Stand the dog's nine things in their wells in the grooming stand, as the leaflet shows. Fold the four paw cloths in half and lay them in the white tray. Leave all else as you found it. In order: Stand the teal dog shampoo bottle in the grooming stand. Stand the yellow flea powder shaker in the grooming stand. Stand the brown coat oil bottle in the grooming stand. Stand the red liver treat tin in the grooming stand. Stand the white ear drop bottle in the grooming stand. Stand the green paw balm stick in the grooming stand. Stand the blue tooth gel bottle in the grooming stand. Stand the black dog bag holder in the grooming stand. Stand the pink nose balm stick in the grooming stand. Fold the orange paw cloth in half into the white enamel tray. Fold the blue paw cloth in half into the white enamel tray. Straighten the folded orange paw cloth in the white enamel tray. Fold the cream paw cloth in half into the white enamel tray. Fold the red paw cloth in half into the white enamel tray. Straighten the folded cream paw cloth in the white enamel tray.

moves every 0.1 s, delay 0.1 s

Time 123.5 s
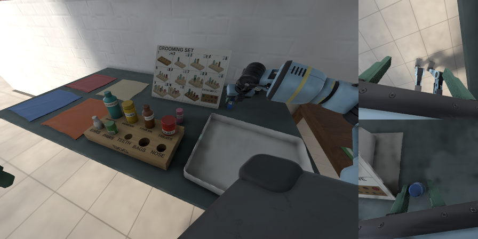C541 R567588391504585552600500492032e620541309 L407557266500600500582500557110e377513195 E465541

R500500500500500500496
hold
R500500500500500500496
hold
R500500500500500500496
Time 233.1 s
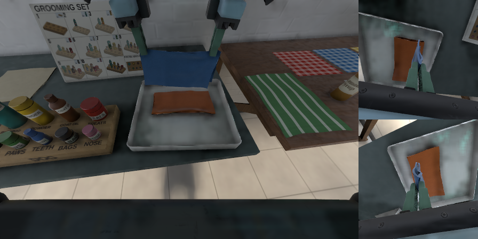C554 R522546349490599500500500400005e578506292 L471545349510599500500500600005e415505292 E500554

R500500500 L500500500
hold
hold
hold
hold
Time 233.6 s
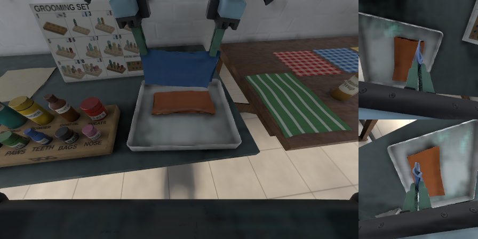C554 R522546349490600500500500400005e578506292 L471545349510599500500500600005e415505292 E500554

hold
hold
hold
hold
hold
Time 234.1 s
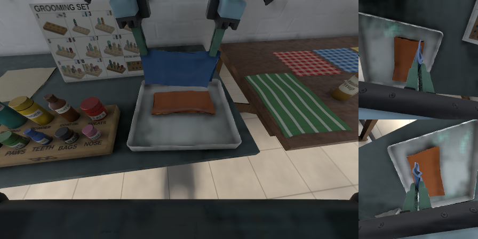C554 R522546349490600500500500400005e578506292 L471545349510599500500500600005e415505292 E500554

hold
R501499493 L501500493
R502499485 L502500485
R503499477500499500500 L503499476500499500500
R504499471 L504498470
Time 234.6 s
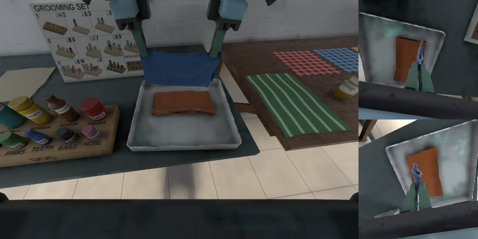C554 R522546346490600500500500400005e581506291 L472546346510599500500500600005e413504291 E500554

R504498468500499500500 L504499467
R504498468 L504500467
R503499468 L504500467500499500500
R502500468e518495489 L503499467e487492490
R502500468499499500500e516494488 L503499467e489492491
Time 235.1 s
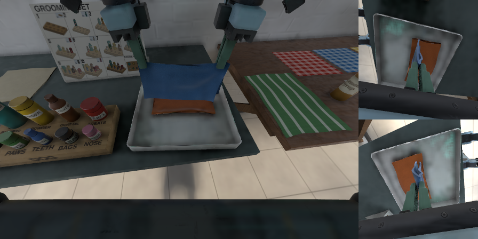C554 R524545327490600500501500400005e595503285 L474545327510600501498499600005e402501286 E500554

R502499468 L503500467499500500500e489501495
R502499468 L503500468e489505497
R502500468e514503493 L502500468e490502496
R501503468e513509497 L502502467
R500505469 L502505468e492503497
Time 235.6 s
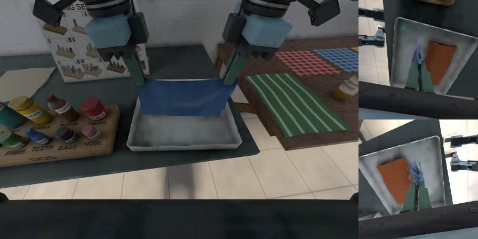C554 R526545309490600500502500400005e602503280 L475545309510600501498500600005e397501283 E500554

R500507472500500500500 L501508471e492510501
R500508476 L500509475e494509501
R499507482 L500507481
R500505487 L500505487
R500502493 L500503493
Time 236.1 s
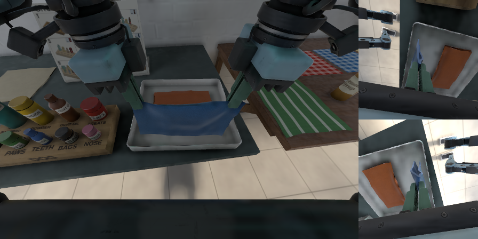C554 R526549296490600500502500400005e606504278 L475549295510600500498500600005e394503282 E500554

hold
hold
hold
hold
hold
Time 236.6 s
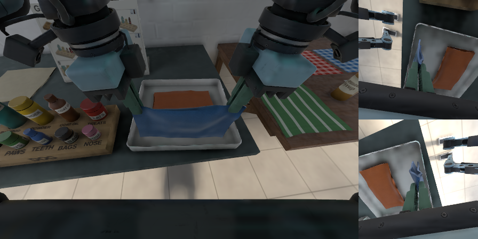C554 R526549295490600500502500400005e606504278 L475550294510600500498500600005e393504282 E500554

hold
hold
hold
hold
hold
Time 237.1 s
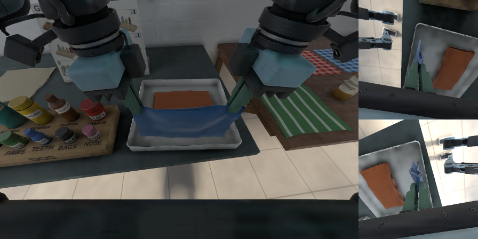C554 R526549295490600500502500400005e606504278 L475550294510600500498500600005e393504282 E500554

R500505500 L500504500
R500510500499500500500 L500509500
R500515500498500501500 L500515501498500500500
R500518501497500501500 L500518501496500499500
R500519502495501500500 L501519502495500499500
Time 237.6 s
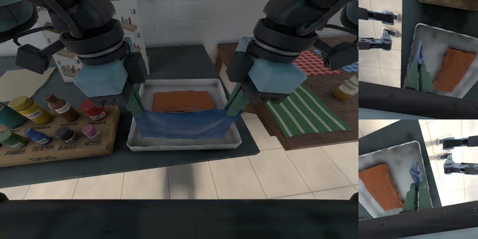C554 R526554295490599498502498400005e607508280 L475554294510600498498502600005e393507284 E500554

R500519503493501500500 L500519504494500500500
R500517507491500500500 L499517507492500500500
R500514511490500500500 L499514511490500499500
R500511514490500500500 L499511514489500499500
R500510514490500499500e490507509 L500510515490500500500e509509508
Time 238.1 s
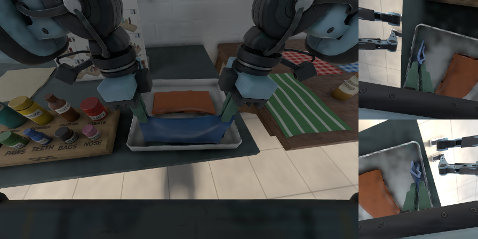C554 R526563299490598483502483401005e604514284 L475563298511598483498517598005e394515288 E500554

R500509515490500499500 L500509515490500500500e509507507
R500508515490500500500 L499508514490500500500
R500510515489500500500 L499509515489500500500
R500509515489500500500 L499509515490500500500
R500510515490500500500 L499510514490500500500
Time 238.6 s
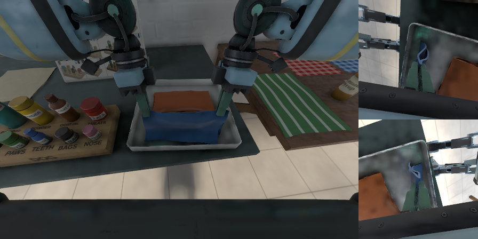C554 R525568307490593464502464407005e597520290 L475568306511593464498536593005e400521292 E500554

R499510514491500500500 L500510514490500500500
R500511513490500499500 L500511514490500500500
R500512513490500499500 L499512513491500499500
R500513512491500500500 L499513512491500499500
R500513511491500500500 L499513511490500500500
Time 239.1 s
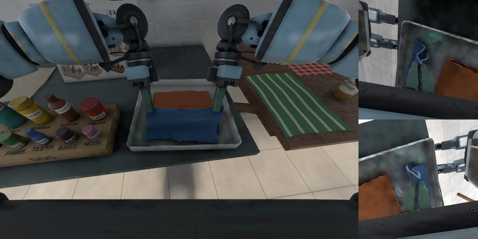C554 R525574315491584447502447415005e589527295 L475574314512585448498553585005e407528296 E500554

R500513511490500500500 L500514511490500500500
R500514511489500500500 L500514511490500500500
R500514511490500499500 L500514511490500500500
R500514510492500499500 L500514510491500500500
R500513509494500500500 L499513510494500500500
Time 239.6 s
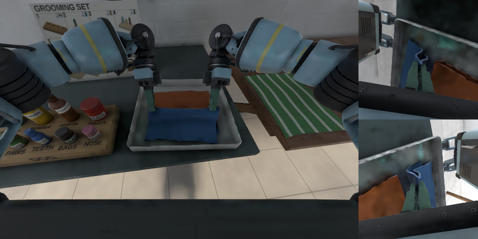C554 R525582321491573432501432427005e577536299 L475582320512573433499568573005e418537300 E500554

R500512509496500500500e480506505 L499511509496500500500
R500509508e483498504 L499508508
R500504507 L499505507
R500501504500500500500 L500502504
hold
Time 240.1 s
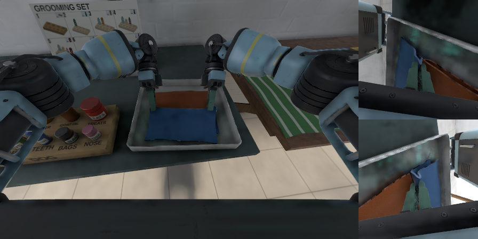C554 R525586326491570429501429430005e570537300 L475586325512569429499572570005e424540301 E500554

hold
hold
R500500500500500500514 L500500500500500500514
hold
hold
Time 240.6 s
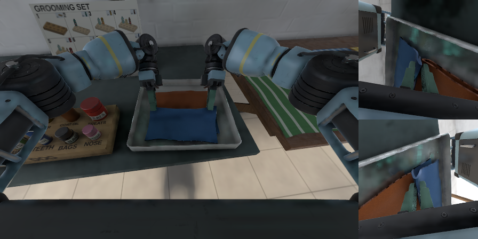C554 R525586326491569429501428430019e570537300 L475586325512570429499571570019e424540301 E500554

hold
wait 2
R501500503 L500500503
R501499507 L500499507499500501500
R500497511500499499500e481497501 L500497510500500501500
R500494513501499499500e477489501 L501494513502500500500e517491501
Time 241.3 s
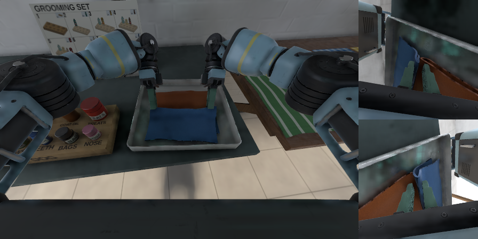C554 R525586329492569428501428430019e566537301 L475586328511569429498572570019e428540301 E500554

R500490512504500500500e486485500 L500491512504500500500e512486502
R500488509506500501500 L500488509506500500500e501486500
R500487506508500500500 L500487505507500500500e491485499
R500486504509500500500 L499486504508500500500
R500487503508500500500 L499487503509500501500
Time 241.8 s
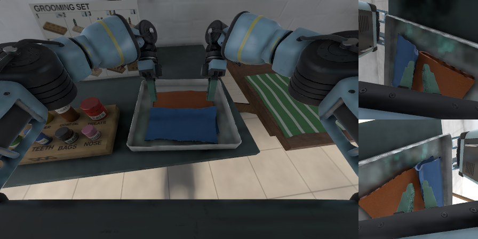C554 R525579333492577437501437423019e566528300 L475579332511577437498564577019e428532301 E500554

R500488502508500500500 L500489502508500501500
R500491501506500500500 L501491501506500500500
R500494501504500500500 L500493501505500500500
R500497501502500500500
hold
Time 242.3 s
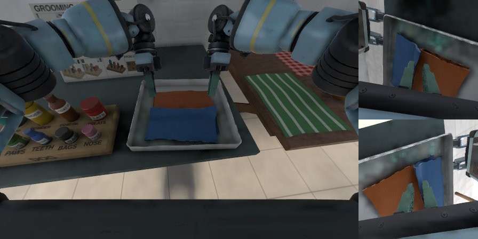C554 R525575334492583445501445417019e570522299 L475575333511583446498555584019e423527300 E500554

R500500500
hold
R500500499501500500494 L500500500500500499494
R499501496502500501500 L501500496502500499500
R498501491504501502496 L502501491504500499500
R497502484507501503500 L503502485506499498496
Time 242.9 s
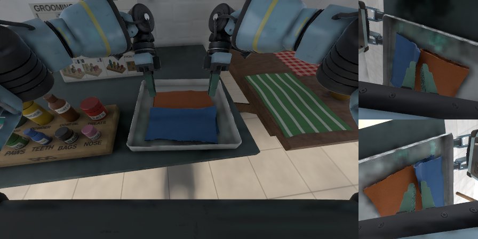C554 R525575332491584447502447416007e574520298 L475575331511584447498553585013e420526299 E500554

R497503480509501503497 L504503481508498497500
R496504478509502504500 L505503479509499497497
R496505478509502504500 L506504480509499497500
R496508479509502504500e524491489 L506507480509498496500
R495510480508501504500e521493489 L505509481508498496500
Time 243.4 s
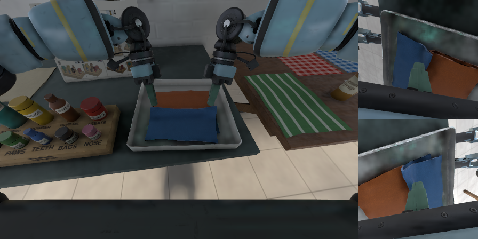C554 R523578321484591462502462408000e590515291 L477577321517591461498539592000e405523295 E500554

R496513482508501504500e518497491 L504512483508499497500
R497516485507501503500 L504515484507499497500
R498517490505501502500 L504516488506500497500
R498518494503500501500 L502517493504500499500
R499516497502500501500 L501514497502500500500
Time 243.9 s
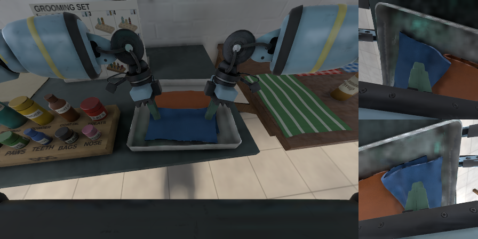C554 R521586313478594474502474404000e597515289 L480585313523594474499527596000e398525292 E500554

R500512499 L501510498501500500500e499501500
L500506499e500499500
R500501500
hold
hold
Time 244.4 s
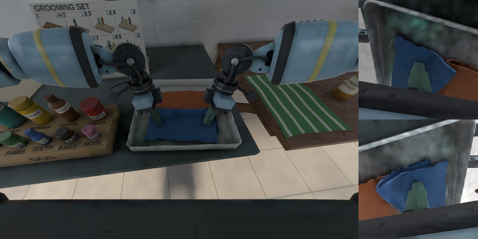C554 R521590313477594475502475403000e597517289 L480589312523594476498525597000e398525292 E500554

R500502500
R501503500501500499500 L500500501501499500500
R501504501
R500503500500500500500
R500503500
hold
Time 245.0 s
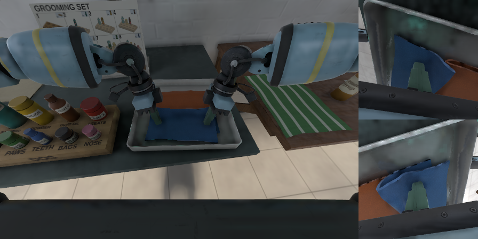C554 R521591313478595476502476403000e597517289 L480589312523594477498524597000e398525292 E500554

hold
R500503502 L500501501
R500503504 L500501503
R501502505 L500500505
R502502506 L500500507
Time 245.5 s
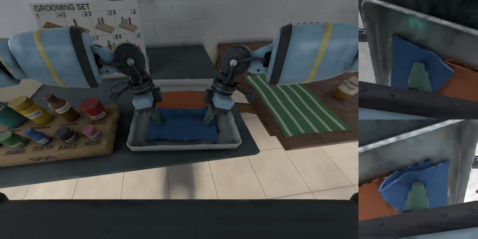C554 R521591314478594476502476403000e597517289 L480589313523594477498524597000e398525292 E500554

R502503507 L500500507
R501503507 L500500507
R501502506 L500500506
R501502505 L499500505
R501503503 L500500503
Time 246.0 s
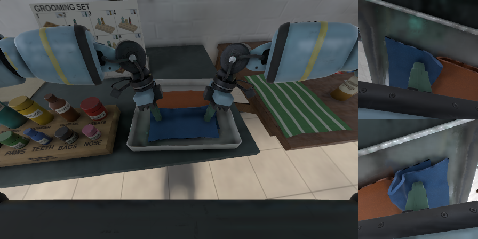C554 R522591317478594476502475403000e596518290 L480589316523594477498525597000e399526293 E500554

hold
L500500501
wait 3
R500500501 L500498501499501500500
R501497501 L500497502
R501494503499500500500 L500496504
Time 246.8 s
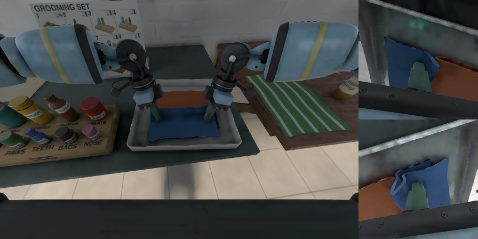C554 R522591318478594476502475403000e596518290 L479588317523594476499525597000e400526293 E500554

R500491505 L500495506
R499492507 L500496507
R500494509e494496502 L500498508
R500497511 L500500508
R500499512 L499501509
